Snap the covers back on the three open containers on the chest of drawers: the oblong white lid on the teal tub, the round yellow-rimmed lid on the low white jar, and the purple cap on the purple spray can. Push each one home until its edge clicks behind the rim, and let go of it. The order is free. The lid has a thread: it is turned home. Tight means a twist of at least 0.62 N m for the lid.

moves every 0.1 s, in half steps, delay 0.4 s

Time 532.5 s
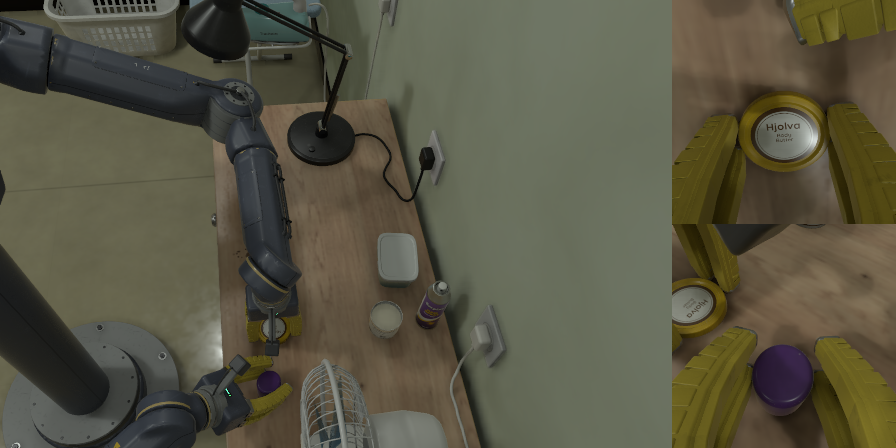C556 R491762335566557549560500420042e388728249 L489768364500600500401500483062e466703447

R510466510 L538442507516468499500
R521466515500502500500 L538446513514466500500
R529468521500504500500 L539448521512466500500
R537470527500506500500 L535452531508466500500
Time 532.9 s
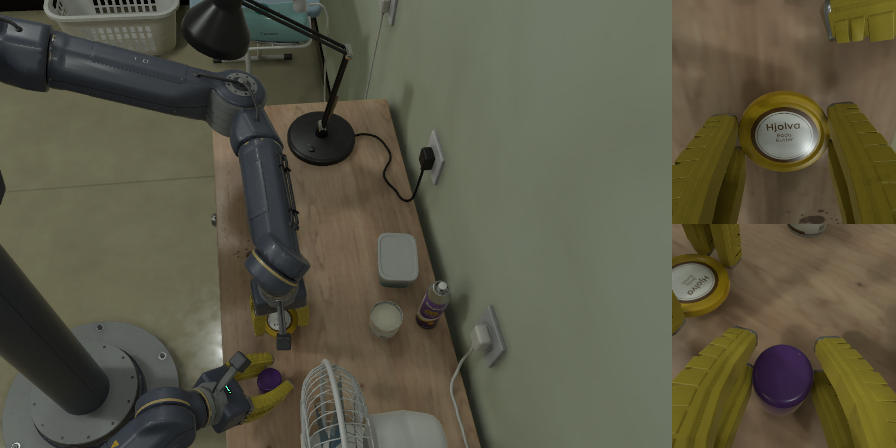C556 R491757336566557549560500420042e389726248 L494756365499600506405501470062e469693443

R543470531500506500500 L533454537506466498500
R549470536498506500500 L532458543504464498500
R553470538498508500500 L532460543504464500500
R559466540500508500500 L530462543504464500500
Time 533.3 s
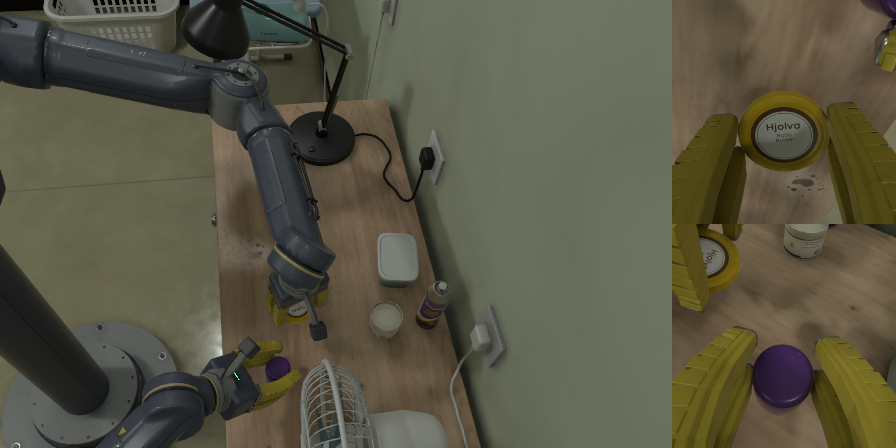C556 R497750340567557547558500418042e396725252 L502745369497599514415505448062e471684440

R563464540500508498500e560480550 L532460543504464500500
R569460540500510500500 L530460543504464500500
R575458539500510500500 L530460545504466500500
R581456537500510500500 L532460545504466498500
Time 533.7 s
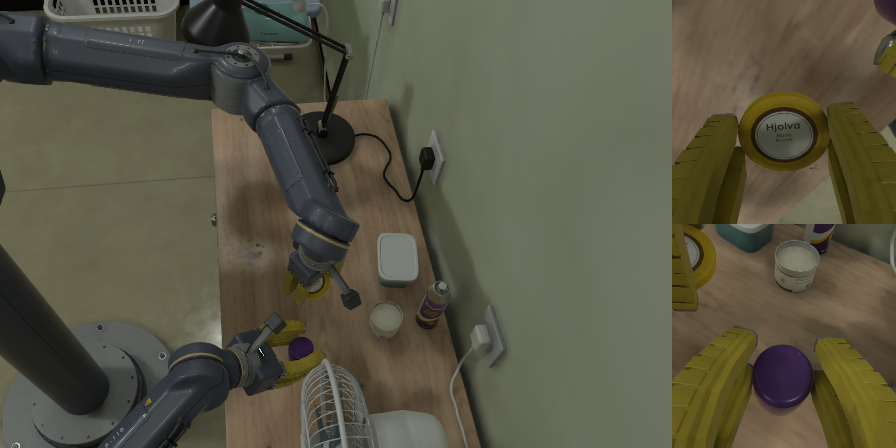C556 R508744348569558544554500416042e407723262 L508737378493599516432507427062e472678444

R583454533500510498500 L532460543502464500500e501466518
R585454529500510498500 L530460543502464500500
R585454527500508498500 L530460545504464500500
R583456527500508500500 L527464541504468498500
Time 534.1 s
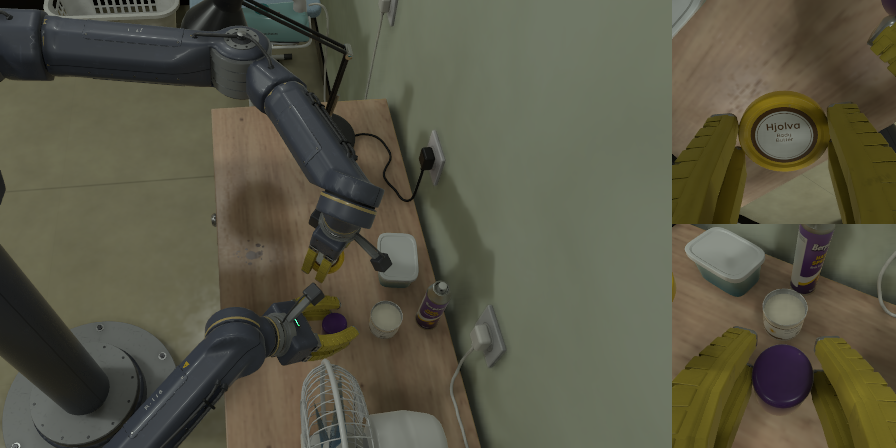C556 R526734357572558539547500412042e421717274 L515727388489598516455509411062e472672449

R579458525500510500500 L523470533504472498500
R567464522 L515480520502484500500
R551472516498506498500 L506492508
R528486507
